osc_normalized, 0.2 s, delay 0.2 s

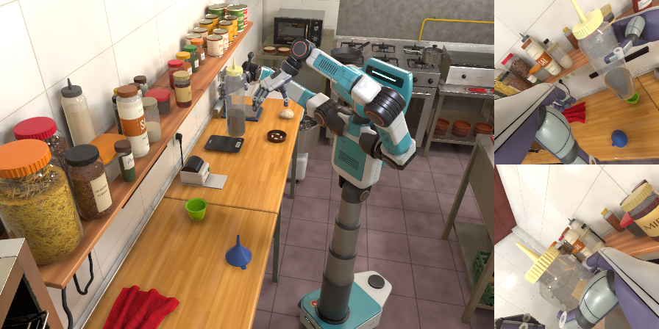R 467 -249 706, 36 93 0, 93 -36 0, 65, tips 15 7 123, 21 90 123, 3 85 123, -13 87 119, -28 98 100. L 417 -90 693, 0 0 -100, -91 40 0, 93, tips 15 10 122, 21 -103 119, 4 -105 123, -13 -106 119, -28 -101 98. Camera 1203 978 1347, -45 -69 -57, -84 54 0

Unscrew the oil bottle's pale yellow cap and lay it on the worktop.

[-0.107, 0.047, -0.267, 0.004, -0.002, 0.163, -0.09, 0.000, 0.000, 0.000, 0.000, 0.000, 0.000, 0.000, 0.000, 0.000, 0.000, 0.000, 0.000, 0.000, -0.007, 0.004, 0.042, -0.061, -0.162, 0.000, 0.002, -0.098, -1.00, 0.000, 0.000, 0.000, 0.000, 0.000, 0.000, 0.000, 0.000, 0.000, 0.000, 0.000, 0.000, 0.000, 0.000, 0.000]
